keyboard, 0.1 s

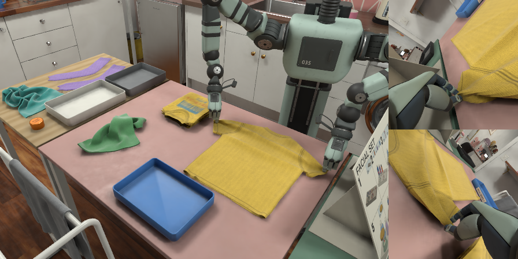R 95 711 1034, 1 100 1, -7 1 -100, 0, tips 13 34 103, 14 46 104, 6 38 53, -8 36 47. L 449 710 740, 0 100 0, 48 0 88, 0, tips 13 -34 103, 14 -45 104, 6 -38 53, -8 -36 47. Base. Camera 1534, 0 59 81, 100 0 0

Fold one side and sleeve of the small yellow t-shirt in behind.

R> f1 L> a1 w1
